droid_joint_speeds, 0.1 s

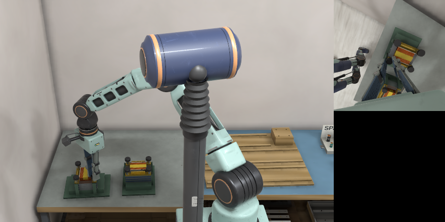R joints -33 46 28 84 -24 56 -60, 384 445 98, -1 0 -100, 79 62 0, 21. Torso joints 347. Base. Camera -963 244 1170, 85 -4 -52, -6 -100 -1

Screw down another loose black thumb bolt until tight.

[-0.29, -0.07, -0.45, -0.03, 0.37, -0.05, 1.71, 0.91, 0.000, 0.000, 0.000, 0.00]
